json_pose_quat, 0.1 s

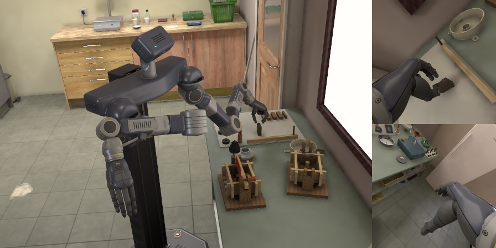R 322 -439 1151, 0 0 -100, 85 -53 0, 96, tips 15 -12 123, 21 106 124, 4 106 125, -13 107 122, -28 104 102. L 188 700 877, 0 0 -100, -79 -61 0, 25, tips 15 -27 124, 24 -67 126, 6 -67 126, -10 -40 66, -21 -39 59. Base. Camera 1069 -1013 1908, -57 67 -48, 79 62 -7
{"right": {"position": [0.322, -0.439, 1.151], "rotation": [0.001, 0.875, 0.485, 0.001], "gripper": 0.096, "thumb": [0.015, -0.012, 0.123], "index": [0.021, 0.106, 0.124], "middle": [0.004, 0.106, 0.125], "ring": [-0.013, 0.107, 0.122], "little": [-0.028, 0.104, 0.102]}, "left": {"position": [0.188, 0.700, 0.877], "rotation": [0.001, -0.898, 0.439, 0.001], "gripper": 0.025, "thumb": [0.015, -0.027, 0.124], "index": [0.024, -0.067, 0.126], "middle": [0.006, -0.067, 0.126], "ring": [-0.010, -0.040, 0.066], "little": [-0.021, -0.039, 0.059]}, "base": [0.000, 0.000, 0.000]}

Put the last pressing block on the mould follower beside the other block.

{"left": {"position": [0.187, 0.700, 0.866], "rotation": [0.000, -0.897, 0.442, 0.000], "gripper": 0.031, "thumb": [0.015, -0.024, 0.124], "index": [0.024, -0.070, 0.126], "middle": [0.006, -0.070, 0.125]}}
